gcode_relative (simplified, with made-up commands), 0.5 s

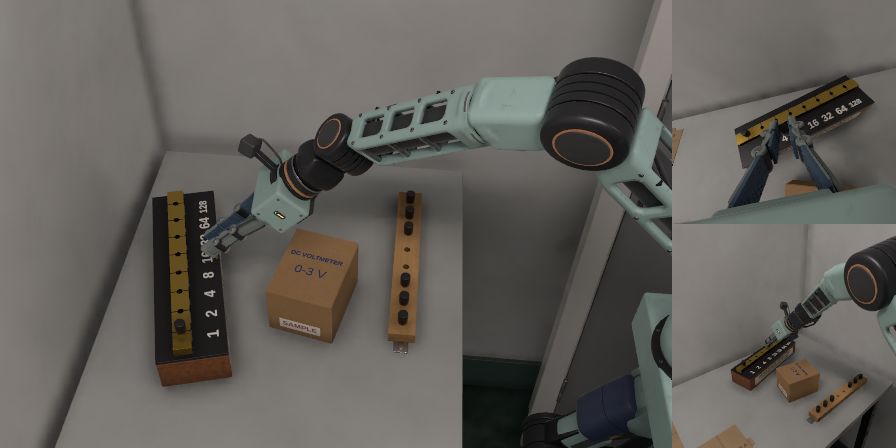R 742 -120 983, 70 3 -71, 4 -100 0, 16. Base. Camera 472 706 1907, 7 -69 -72, -99 -10 0

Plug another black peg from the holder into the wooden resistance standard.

G91 G1 X49.7 Y25.5 Z-32.4 A0.1 B-0.1 C0.4 S0.0
